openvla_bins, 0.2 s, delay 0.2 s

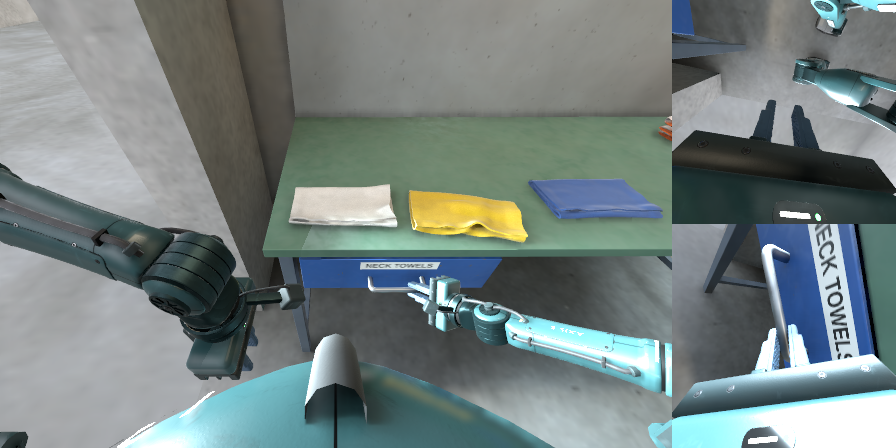R 203 171 683, -46 -9 88, -1 -99 -10, 14. L -134 193 394, 1 70 71, 0 71 -70, 24. Base. Head 0 45. Camera 1290, 0 -71 -71

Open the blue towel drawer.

128 138 118 127 128 128 0 128 128 128 128 128 128 55 128 128 128 128 128
